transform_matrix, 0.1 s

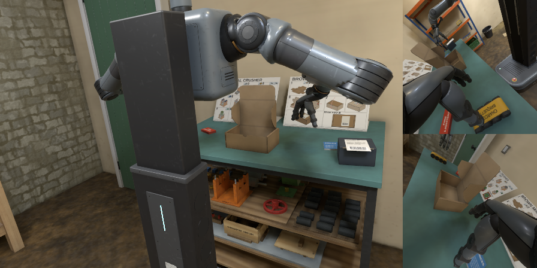R 466 -266 152, 4 3 -100, 61 79 5, 96, tips 16 -13 122, 29 105 124, 6 107 124, -18 107 121. L 428 379 138, -1 1 -100, 5 100 0, 83, tips 17 3 124, 28 -96 125, 6 -97 124, -17 -97 121. Base. Camera -665 -506 482, 79 53 -30, 53 -84 -10
right matrix: -0.788 0.614 0.041 0.466 0.615 0.788 0.034 -0.266 -0.012 0.052 -0.999 0.152; gripper: 0.096; thumb: 0.016 -0.013 0.122; index: 0.029 0.105 0.124; middle: 0.006 0.107 0.124; ring: -0.018 0.107 0.121
left matrix: -0.999 0.053 -0.007 0.428 0.053 0.999 0.005 0.379 0.008 0.005 -1.000 0.138; gripper: 0.083; thumb: 0.017 0.003 0.124; index: 0.028 -0.096 0.125; middle: 0.006 -0.097 0.124; ring: -0.017 -0.097 0.121
base: 0.000 0.000 0.000

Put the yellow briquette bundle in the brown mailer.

right matrix: -0.788 0.614 0.041 0.466 0.615 0.788 0.034 -0.266 -0.011 0.052 -0.999 0.152; thumb: 0.017 -0.013 0.122; index: 0.029 0.106 0.123; middle: 0.006 0.106 0.124
left matrix: -0.997 0.075 -0.008 0.431 0.076 0.997 -0.003 0.395 0.008 -0.003 -1.000 0.107; thumb: 0.017 0.004 0.124; ring: -0.018 -0.097 0.121
